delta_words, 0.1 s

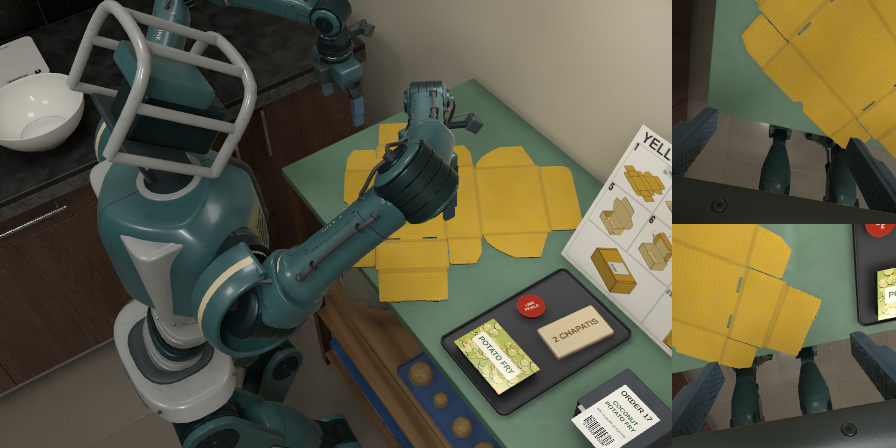R 66 1014 966, 0 100 -1, 52 -1 -85, 110. L -86 1008 1223, 1 100 0, 51 0 -86, 110. Base. Camera 1243, -7 74 66, 100 10 0

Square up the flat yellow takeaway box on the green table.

R down 14 away 5 tipaway 0 close 40 L right 12 down 12 away 6 tipnear 1 close 40 B500500500
